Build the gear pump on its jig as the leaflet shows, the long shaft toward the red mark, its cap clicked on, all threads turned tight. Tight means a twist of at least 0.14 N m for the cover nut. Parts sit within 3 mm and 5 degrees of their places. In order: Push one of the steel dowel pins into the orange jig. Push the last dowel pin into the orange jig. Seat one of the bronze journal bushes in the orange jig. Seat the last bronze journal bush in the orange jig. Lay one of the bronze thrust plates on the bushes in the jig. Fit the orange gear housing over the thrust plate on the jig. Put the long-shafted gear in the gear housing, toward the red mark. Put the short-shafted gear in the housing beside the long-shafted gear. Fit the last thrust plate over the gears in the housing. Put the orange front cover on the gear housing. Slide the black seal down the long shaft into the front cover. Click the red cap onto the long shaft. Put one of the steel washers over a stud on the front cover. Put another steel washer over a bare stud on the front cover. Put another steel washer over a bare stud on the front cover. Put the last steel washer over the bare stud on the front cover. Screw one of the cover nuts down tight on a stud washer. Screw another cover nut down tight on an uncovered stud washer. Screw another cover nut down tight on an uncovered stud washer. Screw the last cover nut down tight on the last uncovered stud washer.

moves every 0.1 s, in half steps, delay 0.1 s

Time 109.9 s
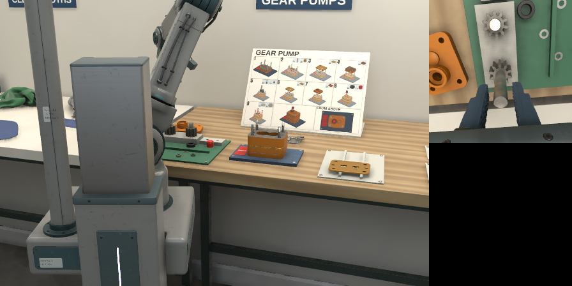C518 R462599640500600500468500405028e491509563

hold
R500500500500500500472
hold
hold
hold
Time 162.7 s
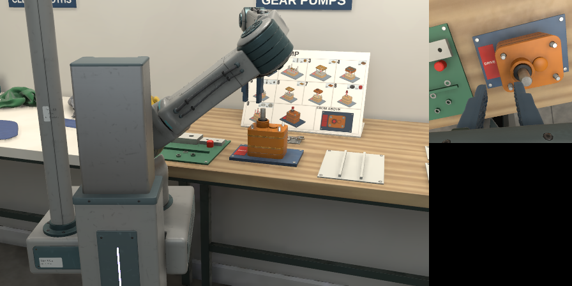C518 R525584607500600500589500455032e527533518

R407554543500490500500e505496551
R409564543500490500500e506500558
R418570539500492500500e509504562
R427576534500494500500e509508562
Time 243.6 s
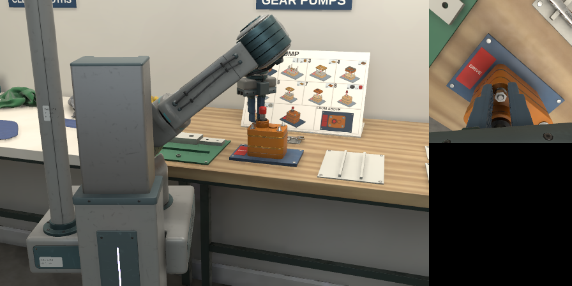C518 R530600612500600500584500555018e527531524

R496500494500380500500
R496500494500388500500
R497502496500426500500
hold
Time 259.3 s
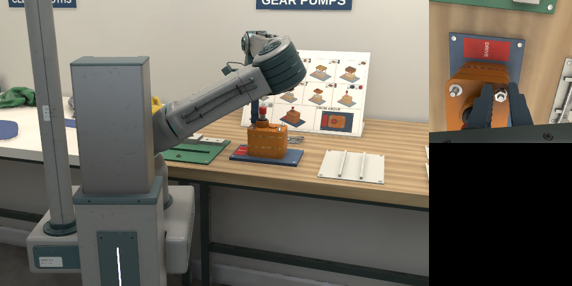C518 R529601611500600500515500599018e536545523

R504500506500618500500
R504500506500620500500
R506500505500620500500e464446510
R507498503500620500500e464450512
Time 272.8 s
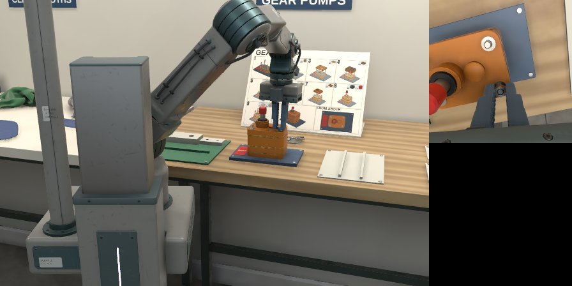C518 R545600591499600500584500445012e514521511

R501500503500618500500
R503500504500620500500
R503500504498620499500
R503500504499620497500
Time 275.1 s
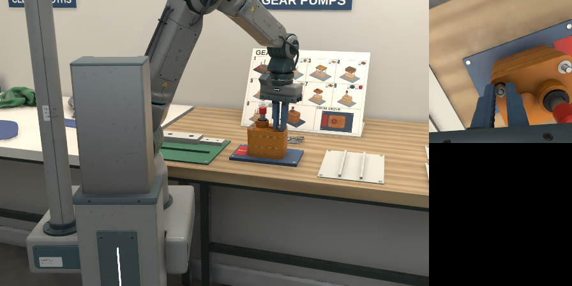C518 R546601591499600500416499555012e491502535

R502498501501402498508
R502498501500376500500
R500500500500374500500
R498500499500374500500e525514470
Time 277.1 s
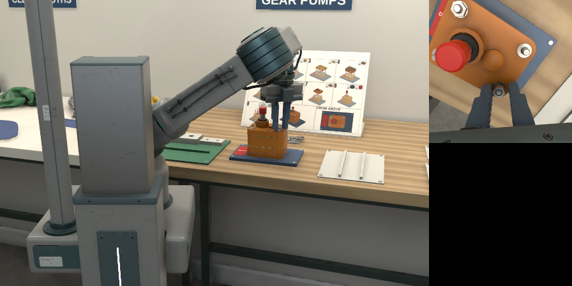C518 R546600591500600500591500541020e526535505

R500500500500376500500
R500500500500376500500e530558497
R500500500500382500500e515530501
R500502500500422500500
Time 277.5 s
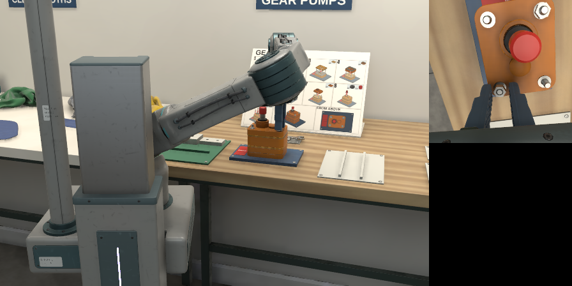C518 R546600591500600500528500596020e533547504

Re496490500
hold
hold
hold
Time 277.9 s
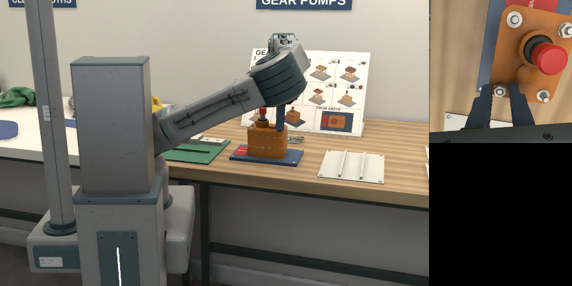C518 R546600591500600500505500600020e533547504

R500500500500548500480
R500500500500596500500
R500498500500624500500
R499498502500626500500e466444511
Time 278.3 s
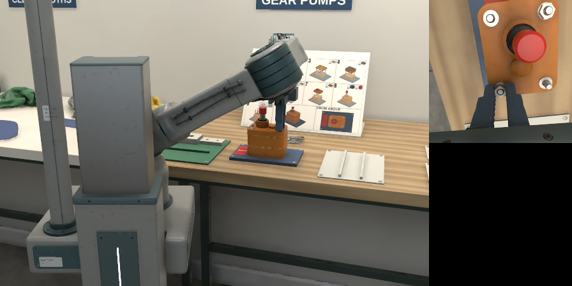C518 R546601591500600500545500589012e530543504

R499498502498626499500
R501498503498624499500
R501498503498624499500
R503498504501626498500e459446523
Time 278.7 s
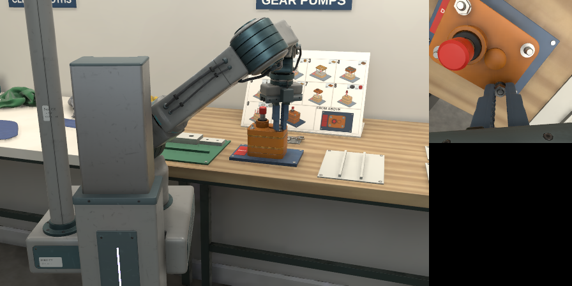C518 R546601591499600499597501523012e523531507

R503496504501626498500
R503496504501626498500
R505496504499624497500
R505496504499624497500
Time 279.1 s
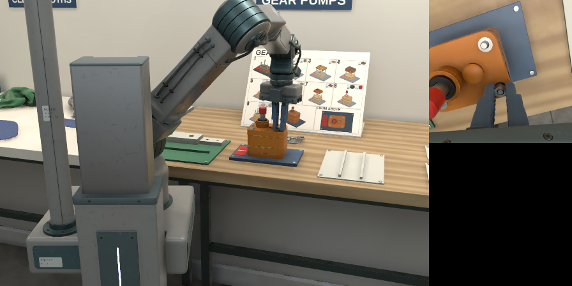C518 R545601591499600500580501440012e514520512

R505496504499626497500
R505496503501626498500
R505496503501626498500
R505496503499624497500
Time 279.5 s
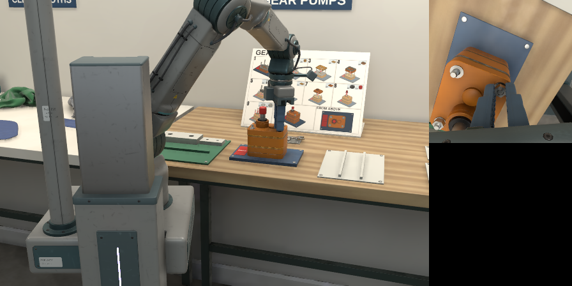C518 R545601591499600500505500400012e504511520

R505496503499624497500
R506496501499626497500
R506494501499626497500
R504494500499626497500
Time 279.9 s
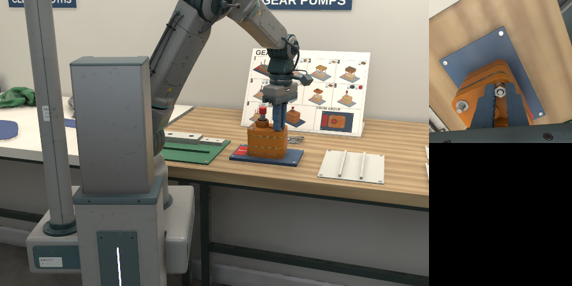C518 R545601591499600500427499432012e497506528

R504494500499624497500e483490518
R504494500498624499500
R503494499500624500500
R503494499498618499500
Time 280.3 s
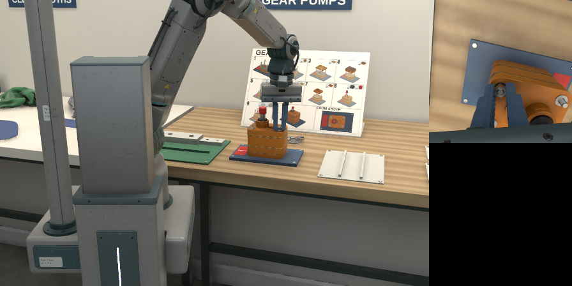C518 R545601591499600500401499512012e493504532

R503494499498578499500
hold
hold
R501494498501500498500
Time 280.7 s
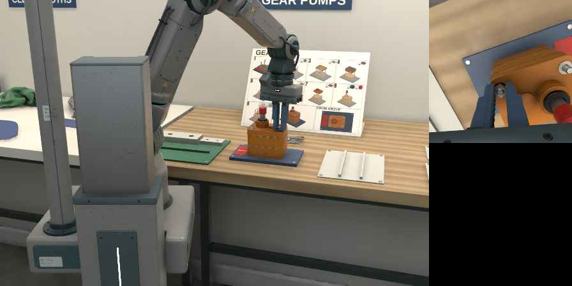C518 R546601591499600500416499554012e491503535

hold
hold
hold
R501494498498450499510
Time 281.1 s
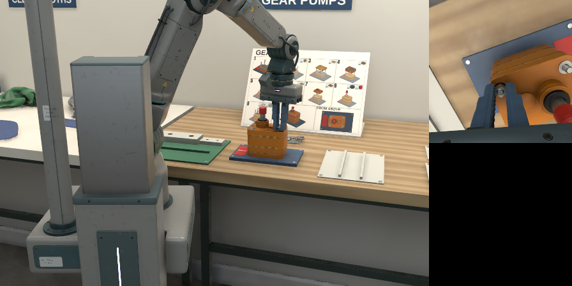C518 R546601591499600500416499555012e491502535

R501494498498402499508
R501498498500374500500e518510475
R500502500500374500500
R499500502500374500500
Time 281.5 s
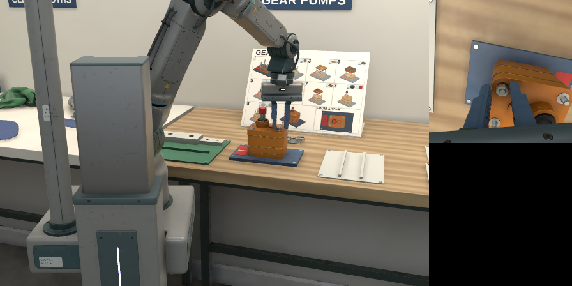C518 R546600591500600500400500493022e493503532

R498500499499374502500
R500500500499376502500
R500502500500376500500
R500500500502376501500
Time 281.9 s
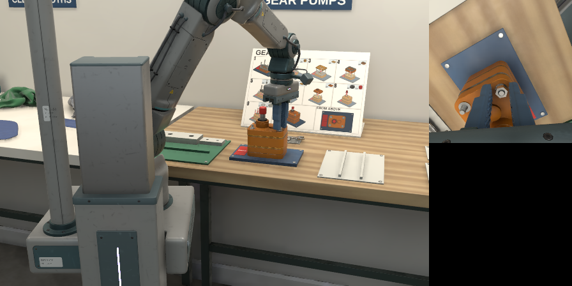C518 R546600591500600499441499419020e499507525

R500500500500374500500
R500500500500374500500
R499502502500376500500
R500502500499376502500
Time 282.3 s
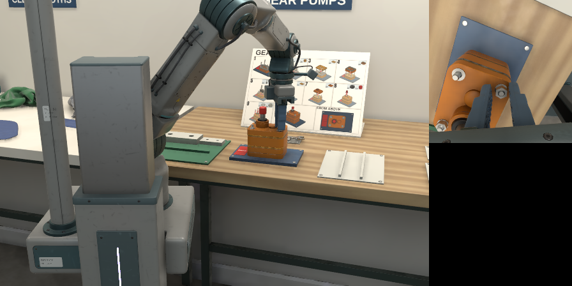C518 R546600591500600500524500403020e507514517

R500500500499376502500
R500500500500374500500
R498500499500376500500
R498500499500376500500
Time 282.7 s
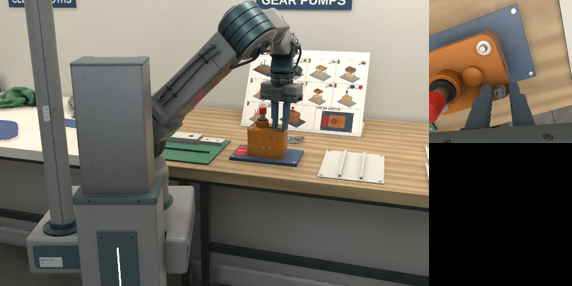C518 R546600591500600500590500456020e517523510

R499500502500376500500
R500502500500374500500e544562481
R500502500500374500500
R500502500499374502500
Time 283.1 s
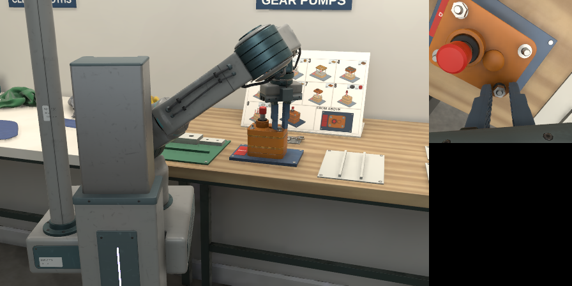C518 R546600591500600500591500541020e525534506

R498500499499376502500e534558494
R498500499500376500500
R500500500502384501500
R499500502500422500500
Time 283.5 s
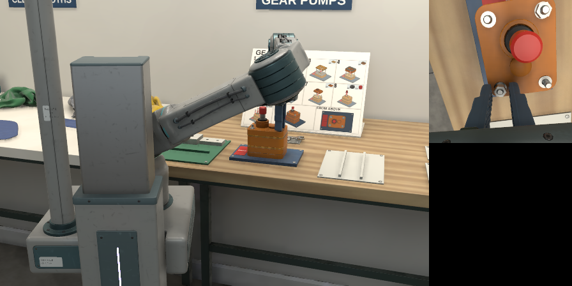C518 R546600591500600500528500596020e532546504

R499500502500468500500
hold
hold
hold
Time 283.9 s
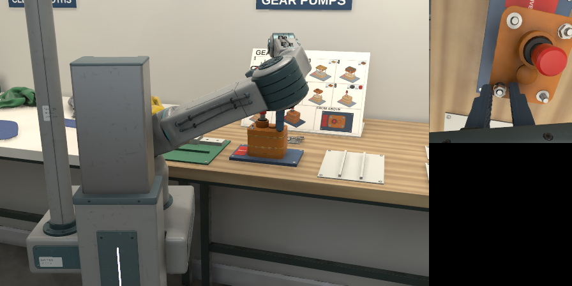C518 R546600591500600500505500600020e534550504

R500500500500548500480e494486499
R500500500500596500500
R502500501500624500500
R502500501498626499500e468444507
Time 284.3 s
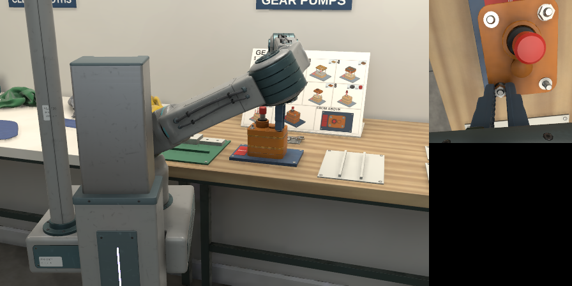C518 R546600591499600500545500589012e533547504

R502500501498626499500
R502500501498626499500
R502500501500626500500e462442515
R501500503499624497500
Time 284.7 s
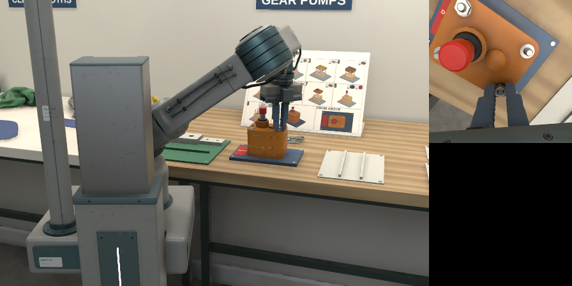C518 R546600591499600500597501522012e525535506

R504498502499624497500e459446523
R504498502498626499500
R504498502500626500500
R504498502501626498500
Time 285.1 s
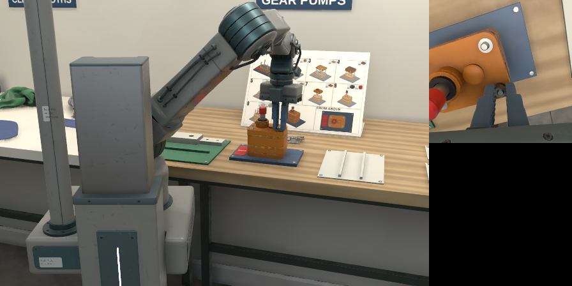C518 R545601591499600499580501440012e517524510

R504498502499624497500
R504498502499624497500
R504498502498624499500
R504498502499626497500
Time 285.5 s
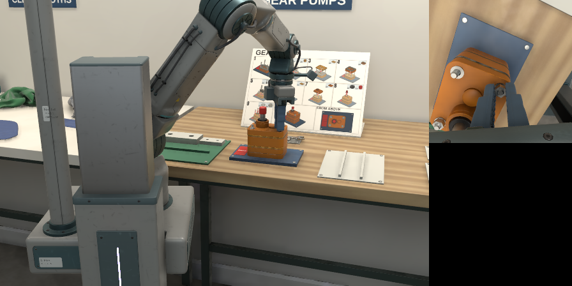C518 R545601591499600500506500400012e507514517

R504498502499626497500
R504498502499626497500
R504498502501624498500
R504498502501624498500
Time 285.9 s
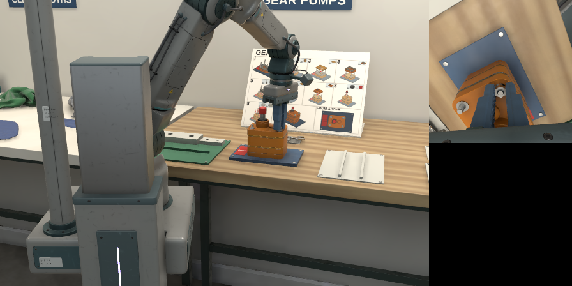C518 R545601591499600500427499432012e499507526

R504498502499626497500
R504498502498626499500
R504496502500624500500
R502496501501616498500
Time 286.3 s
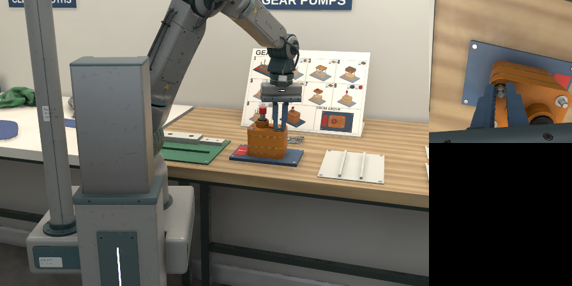C518 R545601591499600499401499512012e493504532

R502496501499576497500
R502496501499532497500
hold
R502496501500500500500
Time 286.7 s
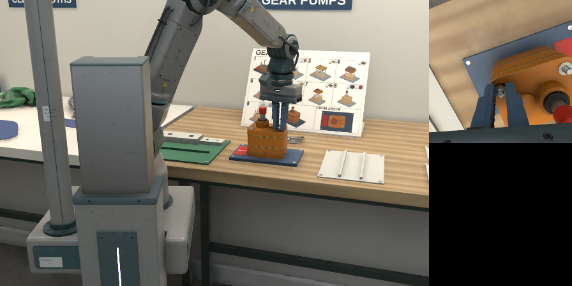C518 R546601591499600500416500554012e491503535

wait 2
R502496501501450498510
R502496501501402498508
R502498501500374500500e520508476
R500502500499374502500
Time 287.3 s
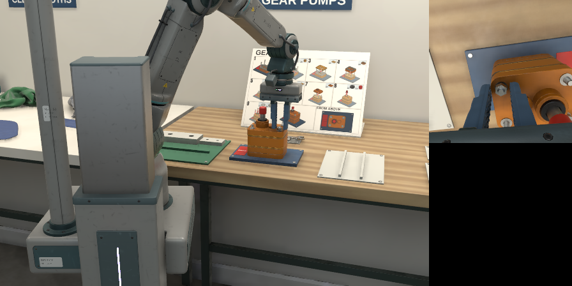C518 R546600591500600500403500526022e492503533

R500502500500374500500
R499500497500376500500
R498500499500376500500
R499500502499374502500
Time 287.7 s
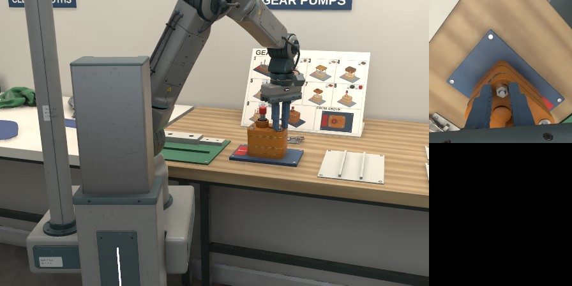C518 R546600591500600500418500443020e497506527

R500502500499374502500
R500500500500376500500
R500500500502376501500
R500500500502376501500
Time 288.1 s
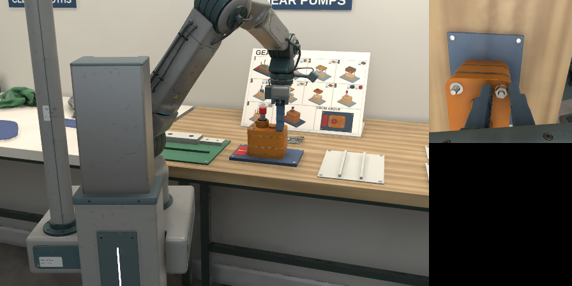C518 R546600591500600499492499400020e505512519

R500502500499376502500
R497502501500374500500
R500500500500374500500
R501500498500376500500
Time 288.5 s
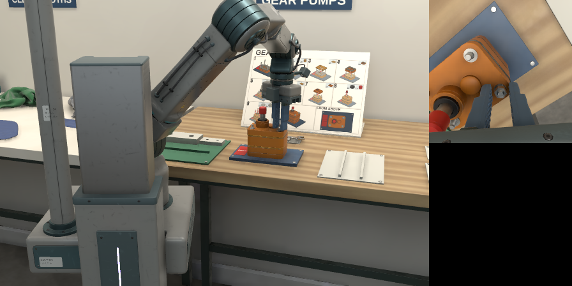C518 R546600592499600500571500430020e515521512

R500500500500376500500
R497502501500376500500
R498500499500374500500e543562483
R500500500500374500500
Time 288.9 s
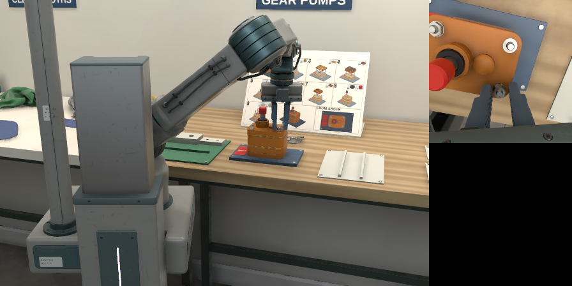C518 R546600591500600500600500509020e523531507

R500502500500376500500
R500500500500376500500e534556494
R500500500500374500500
R500500500499382502500
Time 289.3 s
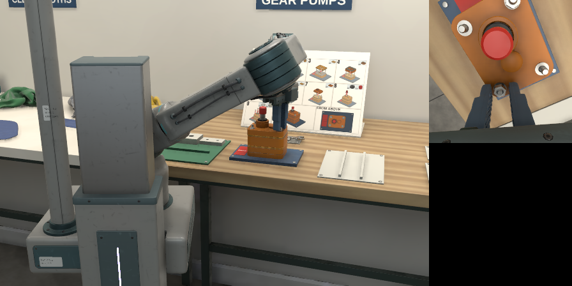C518 R546600591500600500557500582020e531543504

R497502501500424500500
R497500501500468500500
hold
hold
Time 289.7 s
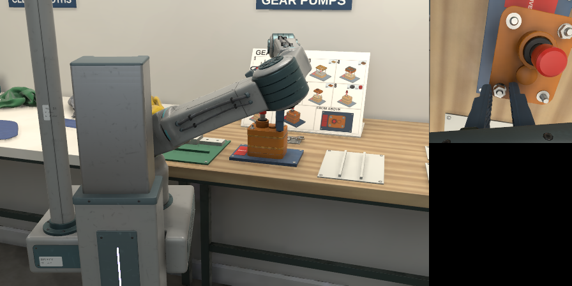C518 R546600591500600500505500600020e534550504

hold
R500500500500550500480e492486498
R500500500500598500500
R502500501500624500500e472450502
